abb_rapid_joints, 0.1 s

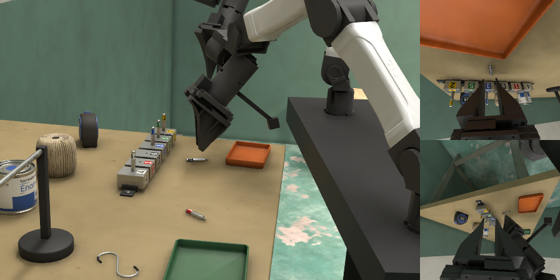R joints -13 -5 121 47 56 -61, 358 -302 136, 36 49 -79, -80 60 1, 24. L joints 58 48 71 44 125 62, 386 -98 38, 61 10 -79, -16 99 0, 24. Camera 419 1121 461, -4 -95 -32, -100 2 4
T_ROB_R: MoveAbsJ [-12.6,-5.2,121.4,46.7,56.2,-60.6], vmax, fine, tool0;
T_ROB_R: g_MoveTo 23.6;
T_ROB_L: MoveAbsJ [57.9,48.2,70.7,43.9,124.6,61.6], vmax, fine, tool0;
T_ROB_L: g_MoveTo 23.7;

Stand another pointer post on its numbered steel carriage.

T_ROB_R: MoveAbsJ [-13.9,-5.9,121.1,48.1,54.6,-63.6], vmax, fine, tool0;
T_ROB_L: MoveAbsJ [57.9,48.4,71.3,42.8,124.6,61.6], vmax, fine, tool0;
